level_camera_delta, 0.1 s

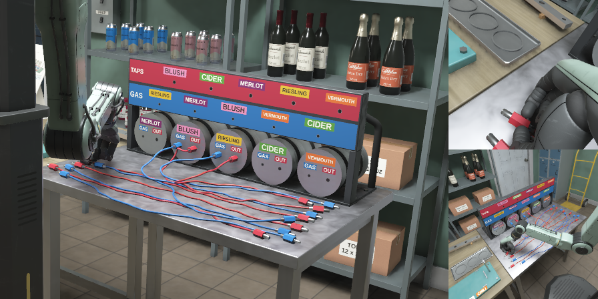R -362 558 1841, -31 95 -8, 19 14 97, 5, tips 23 38 129, 24 72 131, 7 52 89, -13 48 80. Base. Camera 558, 2 25 97, 100 -7 0

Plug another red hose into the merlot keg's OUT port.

R500504500501500500499t500500499i499500500m500500500r500500500
